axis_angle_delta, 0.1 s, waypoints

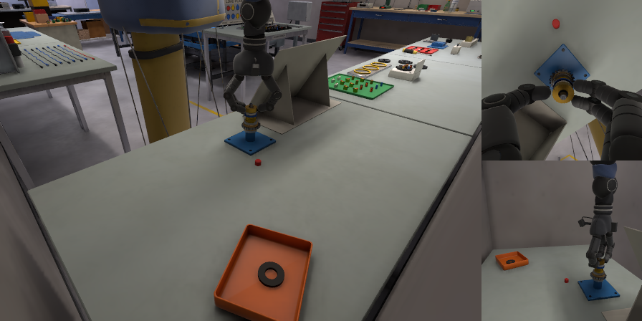R 521 -436 110, -1 0 -100, -94 -34 1, 35, tips 0 -29 158, 15 28 160, -15 28 160. Base. Camera 772 -1141 425, -31 77 -55, 93 38 0

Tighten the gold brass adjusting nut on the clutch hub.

position: -0.1 0.1 0.1; rotation: 0.01 -0.01 1.00 44.6; gripper: 3.4; thumb: 0.0 0.1 0.0; index: 0.0 0.0 0.0; middle: 0.0 0.0 0.0
base: 0.0 0.0 0.0
